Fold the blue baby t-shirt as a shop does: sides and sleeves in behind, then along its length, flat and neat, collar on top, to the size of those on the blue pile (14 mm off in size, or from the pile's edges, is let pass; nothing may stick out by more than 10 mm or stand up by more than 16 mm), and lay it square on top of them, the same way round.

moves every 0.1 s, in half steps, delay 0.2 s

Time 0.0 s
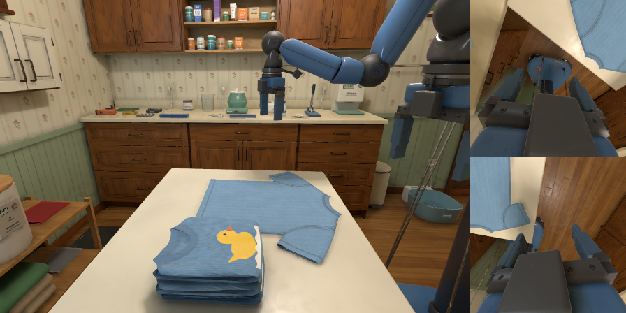C519 R532538464500600500466500594094e609501455 L582538347500600500466500594094e658505348

hold
B500499501
B499496503
B497492506
B496488509
B495484512
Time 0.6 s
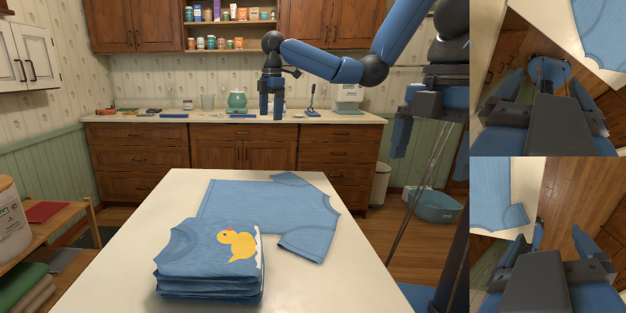C519 R532538464500600500466500594094e608501455 L582538347500600500466500594094e658505349

B495480515
R500500503 B494477518
B492474521
B491470524
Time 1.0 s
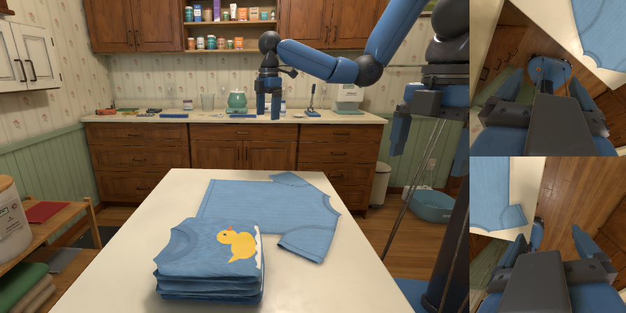C519 R529538466500600500462500592094e606501459 L584538352500600500462500592094e659505355

B491467526
B490465528
B489462530
B489459532
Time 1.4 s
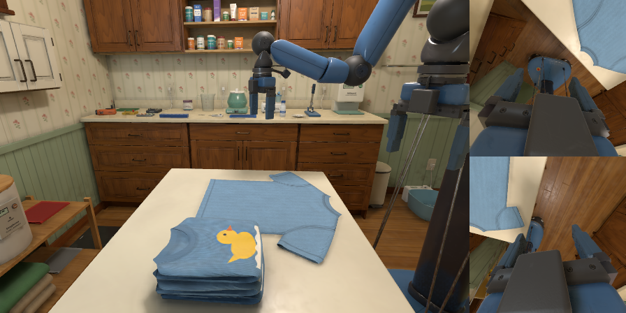C519 R524538468500600500455500589094e601501467 L587538358500600500455500589094e662505368

B489457533
B488455535
B487453536
B487452538
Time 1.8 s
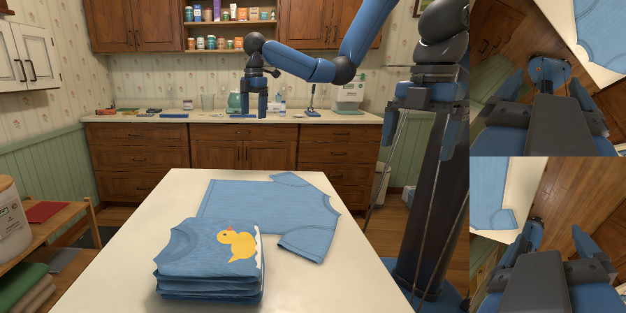C519 R516538472500600500446500584094e594501478 L591538369500600500446500584094e664505384

B487452538
B487450539
B487450539
B487450540
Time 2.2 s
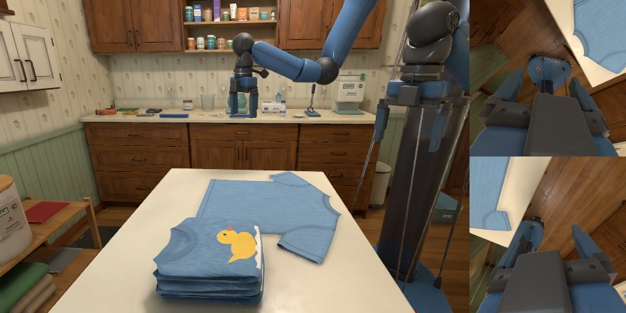C519 R507538474500600500437500577094e584501489 L594538381500600500436500577094e665505405

B486450539
B486450538
B487451538
B488453537
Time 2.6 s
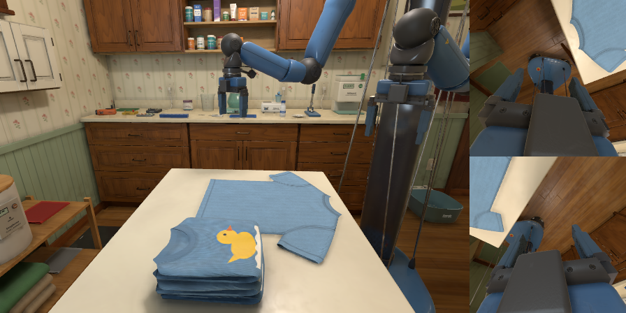C519 R498538475500600500428500569094e572501500 L595538393500600500427500569094e662505426

B488454536
B488456535
B488458533
B489460531
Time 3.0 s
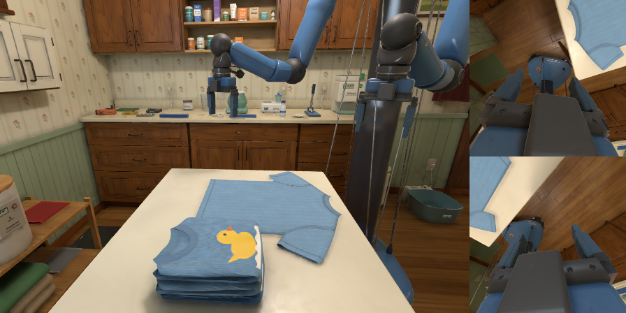C519 R489538476500600500420500560094e559501509 L594538405500600500420500560094e658505446

B489462529
B490465528
B491469525
B492472523
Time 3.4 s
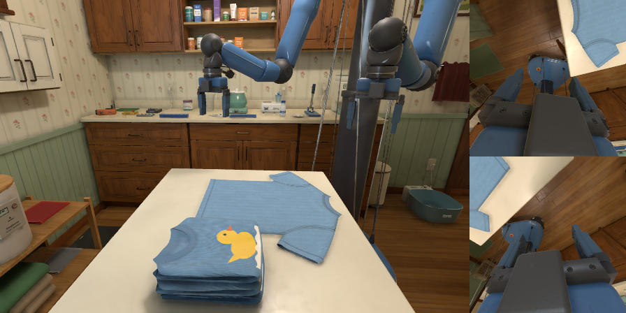C519 R481538475500600500415500552094e548501515 L593538415500600500415500552094e652505462

B493475520
B494478517
B495481514
B495485512
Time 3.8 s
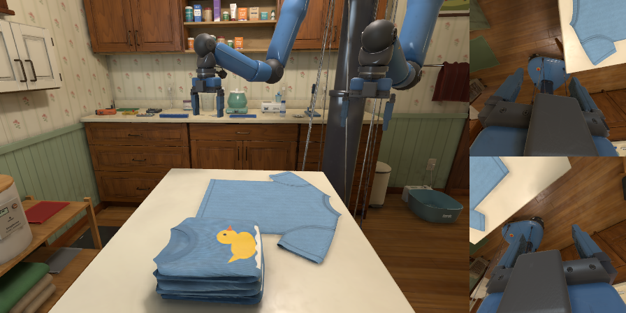C519 R476538474500600500411500546094e539501519 L592538422500600500411500546094e647505473

B496489509
B498493505
hold
hold
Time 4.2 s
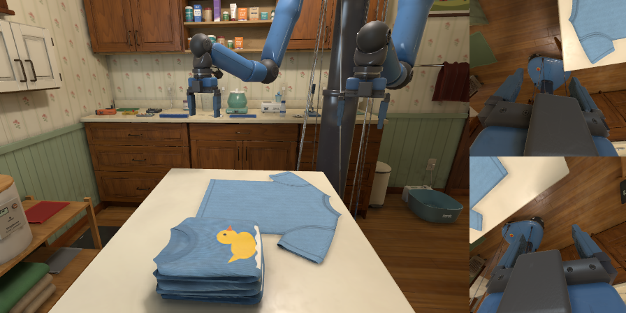C519 R473538474500600500410500543094e535501521 L591538426500600500410500543094e644505479

hold
hold
hold
hold
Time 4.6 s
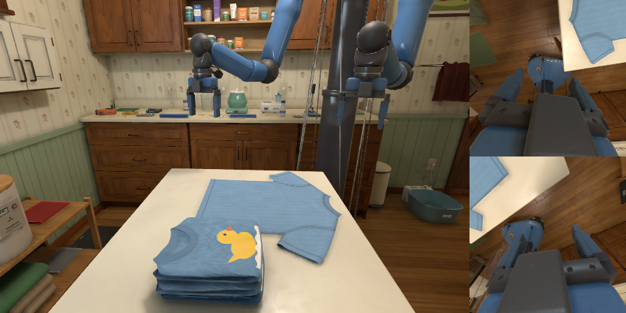C519 R473538473500600500410500543094e534501521 L591538425500600500410500543094e644505480

hold
hold
hold
hold
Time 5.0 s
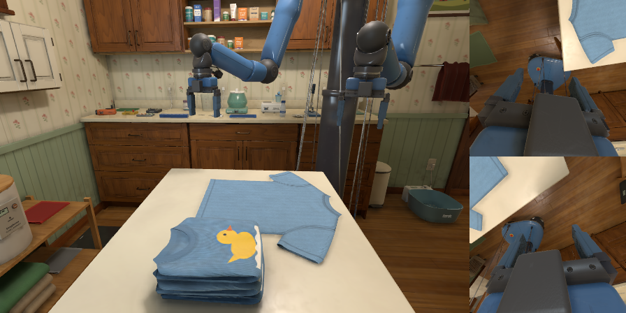C519 R473538474500600500410500543094e534501521 L591538426500600500410500543094e644505480

B502497502
B505490506
B510481510
B514472514
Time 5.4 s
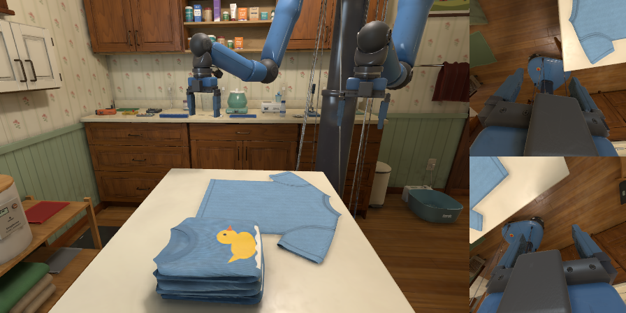C519 R473538473500600500410500543094e534501521 L591538425500600500410500543094e643505480

B518464519
B522458523
B525453526
B527449528
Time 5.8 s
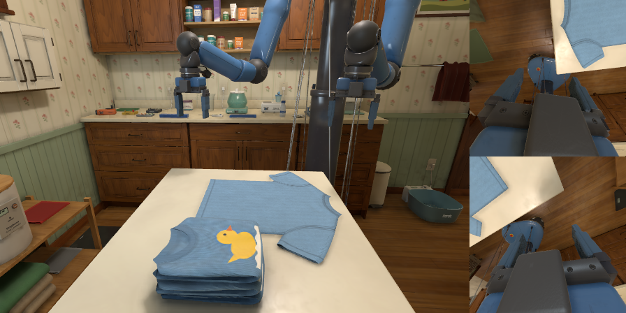C519 R461538465500600500408500538094e522501517 L581538424500600500408500538094e633505481

B529445530
B531443532
B531442533
B531442532
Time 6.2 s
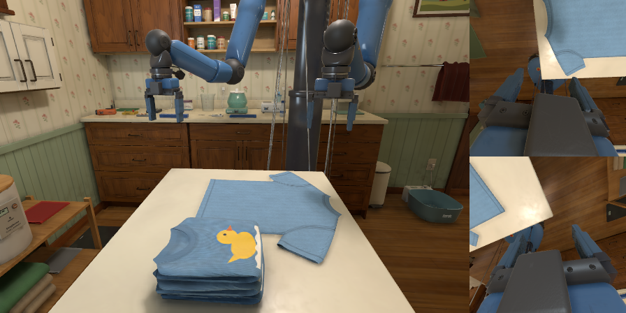C519 R441538450500600500405500530094e498501507 L565538419500600500404500530094e612505480

B530443531
B529445530
B527449528
B525454525
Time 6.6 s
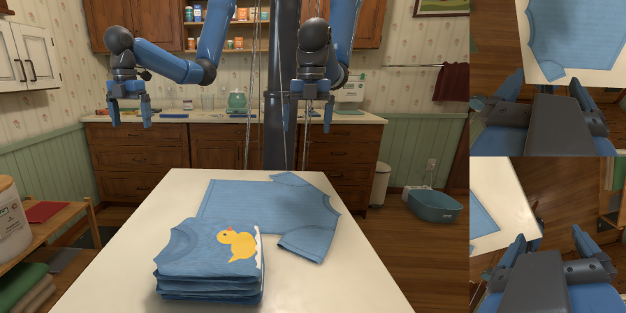C519 R421538430500600500402500520094e472501493 L547538412500600500402500520094e588505478

B521460523
B517467519
B513474515
B509482510
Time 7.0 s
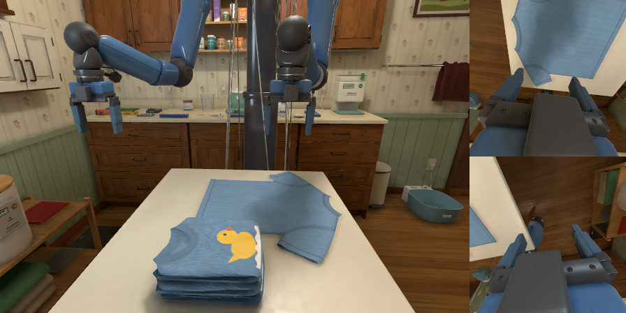C519 R407539414500600500401500512094e453501479 L534538406500600500401500512094e569505474

B505490505
hold
hold
hold
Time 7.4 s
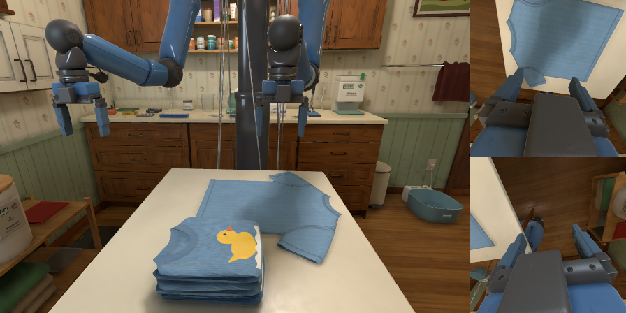C519 R403539408500600500400500510094e445500474 L530538403500600500400500510094e562505472

hold
hold
hold
R512500490
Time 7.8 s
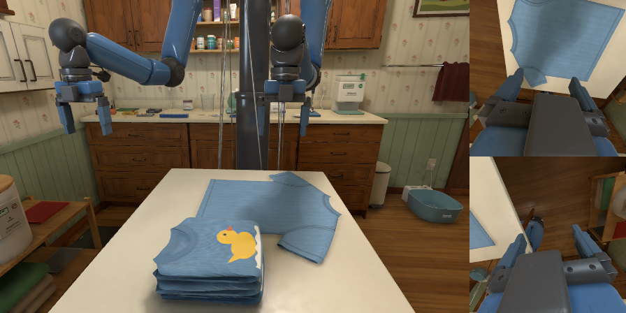C519 R404538409500600500400500510094e445501474 L531538404500600500400500510094e562505473

R532498482
R544498478
R548498474
R553498470
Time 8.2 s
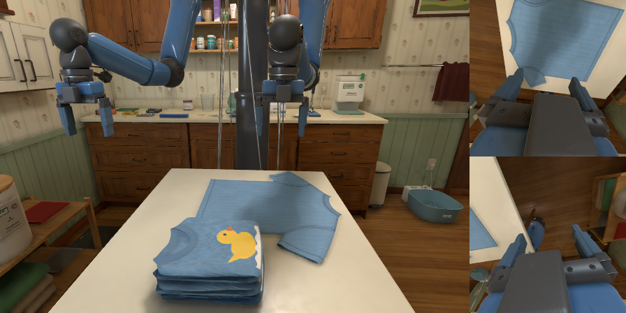C519 R408538406500600500400500510094e446500473 L530538403500600500400500510094e562505472

R555498469
R556498465
R561498464
R565498463
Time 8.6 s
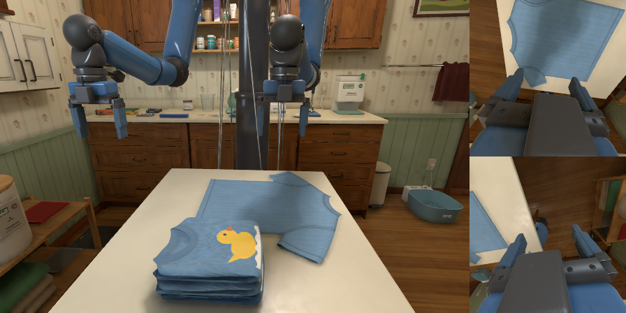C519 R420538399500600500401500510094e449500470 L531538403500600500400500510094e562505472

R568498460
R570498459
R573498459
R571498458
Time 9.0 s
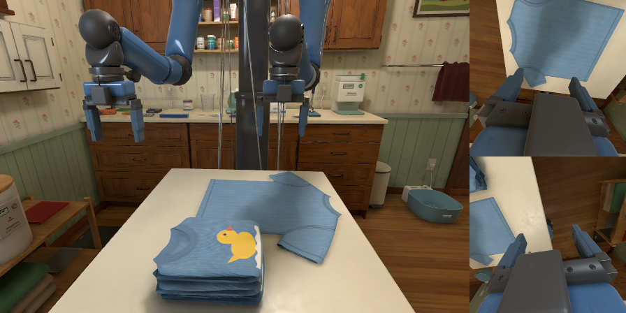C519 R434538390500600500401500510094e453499465 L530538403500600500400500510094e562505472

R571498458
R571498458
R570498459
R570496459
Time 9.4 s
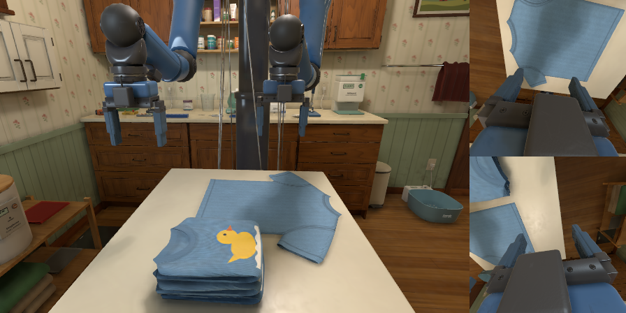C519 R450537380500600500401500510094e458496459 L530538403500600500400500510094e562505472

R568496460
R567498462
R564498464
R559498465
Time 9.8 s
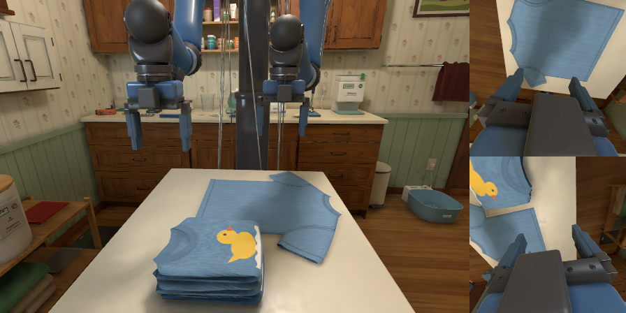C519 R465537371500600500401500510094e464491451 L531538403500600500400500510094e562505472

R556498468
R551498471499502498500
R547498472
R541498475500500500500
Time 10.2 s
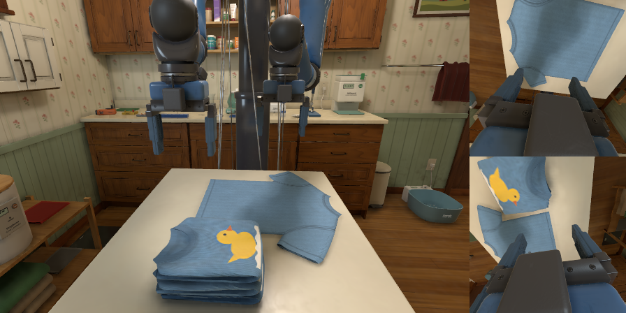C519 R478537363500600500401500510094e470484443 L530538403500600500400500510094e562505472

R535498480
R520498489
R506498498
hold
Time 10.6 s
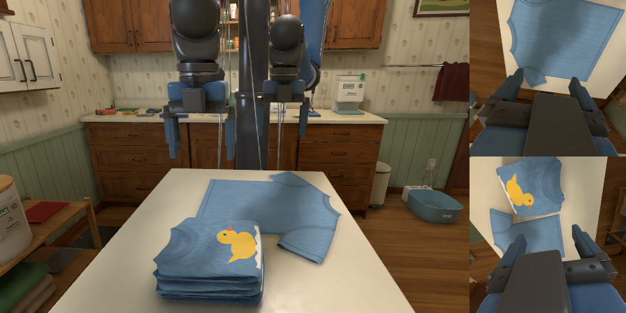C519 R487537357500600500401500511094e474477437 L531538403500600500400500510094e562505472

hold
hold
L500500500
R500510500e500512500 L500510500e500510500
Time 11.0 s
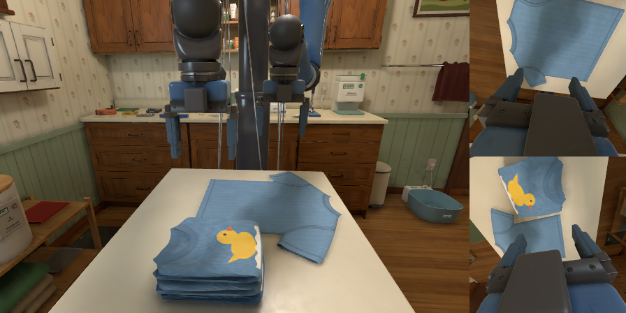C519 R487537357500600500401500511094e475477436 L530538403500600500400500510094e562505472

R500526500e500528500 L500526500e500526500
R500538500e500540500 L501538502e500538500
R500542500e500542500 L500542500e500542500
R500538500e500542500 L500538500e499540498
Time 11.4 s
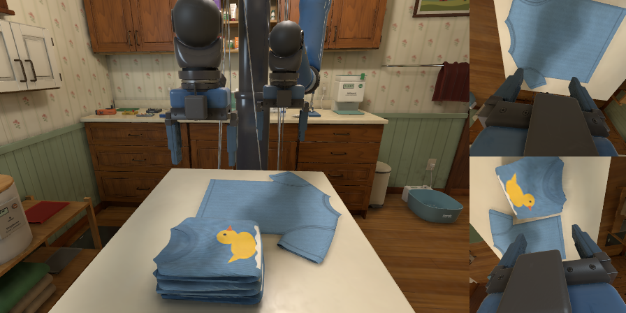C519 R487541357500600500401500511094e474480436 L530543403500600500400500510094e562508472

R500526500e500530500 L500526500e499530498
hold
hold
hold
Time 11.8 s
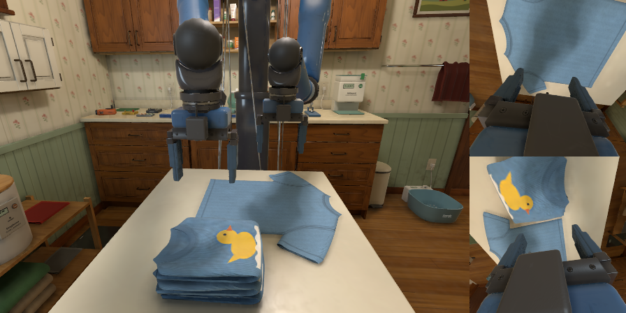C519 R487548357500600500401500511094e474488436 L531550403500600500400500510094e562516472

hold
hold
R499504511500494500500 L501504504500504500500
R499508521500486500494 L503508510500508500495
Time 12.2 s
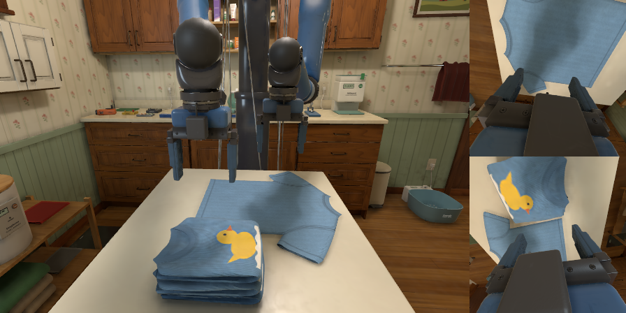C519 R487548357500600500401500511094e474488436 L531550403500600500400500510094e562516472

R500510528500482500500 L504508515500510500500
R499510531500482500491 L504510517500512500491
R499512534500480500500 L505512519500514500500
R498514535500478500500 L505512519500514500488
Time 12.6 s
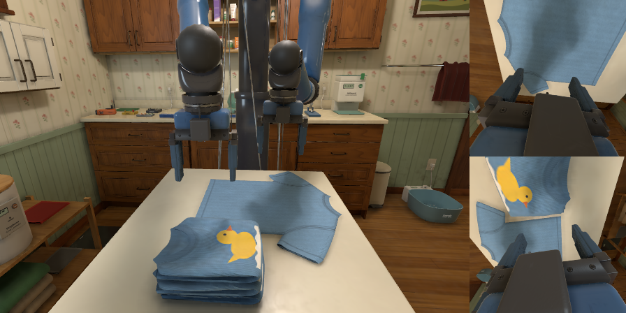C519 R487550362500600500400500500094e474492440 L531551405500600500401500516094e563517474

R499514537500476500496 L505512519500514500500
R499516540500474500491 L503514520500516500495
R498516542500474500500 L505516522500518500500
R500516544500472500495 L506516523500518500496
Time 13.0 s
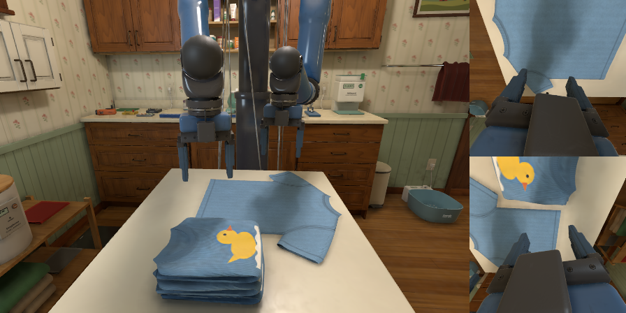C519 R487553370500600500402500482076e473499448 L532554410500600500404500527076e565518479

R498516545500472500500 L506516523500518500500
R499518547502470499495 L507516525500518500495
R499520547502470499500 L507516525500518500500
R498520548500470500495 L507518525500518500495
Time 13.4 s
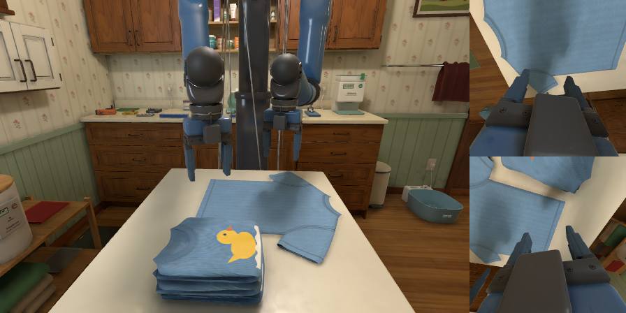C519 R486556380500600500408500461066e472506457 L534558415500600500409500541067e567518484

R498518548500468500500 L507518525500520500500
R499518550501468502495 L506516526500520500495
R497518551501468502500 L506516526500520500500
R496520549500468500495 L507518525500520500495
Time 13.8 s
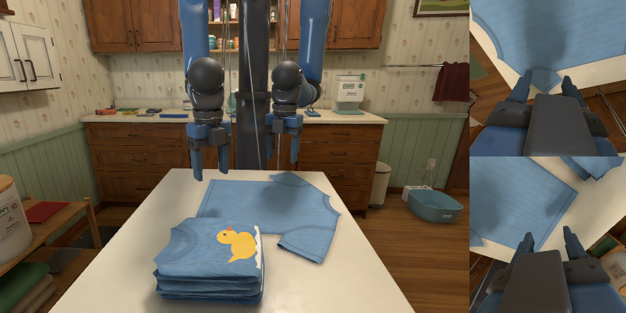C519 R486561391501600500420500440056e471511467 L535562420500600500416500554057e570519490

R498520548500470500500 L507518525500520500500
R499518550500470500495 L507518525500520500495
R499518547500470500500 L507518525500518500500
R498518545500470500495 L506516523500518500496
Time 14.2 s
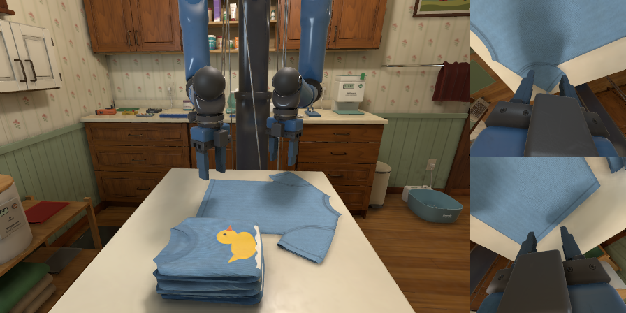C519 R486565402500600500437500422046e469515478 L537566426500600500425500566047e573519496

R498518545500470500500 L506516523500518500500
R498518545500472500496 L506516523500518500496
R498516542500474500500 L505514522500518500500
R499514540502474499497 L505514522500516500496
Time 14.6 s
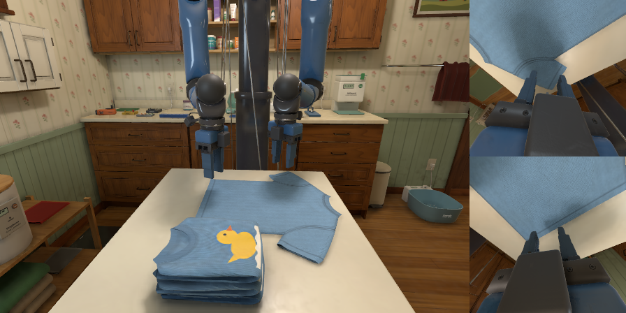C519 R486569412500600500457500410037e467518488 L539570431500600500435500576039e575518501

R499514537502476499500 L505514519500514500500
R499514537500478500496 L507512518500514500497
R499514534500478500500 L505512516500514500500
R498512530500480500500 L503510516500512500500
